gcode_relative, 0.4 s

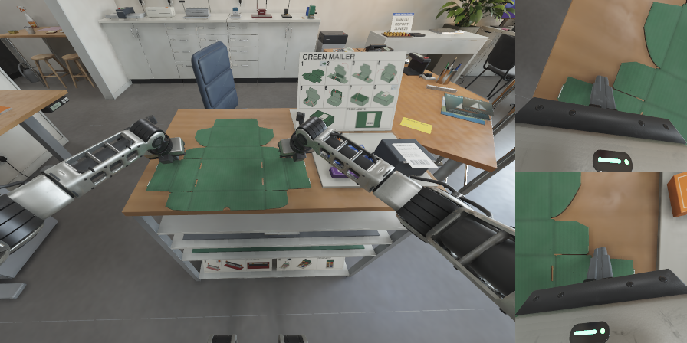R 625 -113 877, 52 12 -84, 23 -97 0, 0. L 616 300 876, 53 10 -84, 19 -98 0, 0. Base. Head 0 47. Camera 120 0 1328, 68 0 -73, 0 -100 0

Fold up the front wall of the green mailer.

T1 G91 G1 X-61.2 Y15.5 Z-0.7 A0.0 B0.0 C0.0 S0.1
T2 G91 G1 X-62.3 Y15.4 Z0.1 A0.0 B0.0 C0.0 S0.4
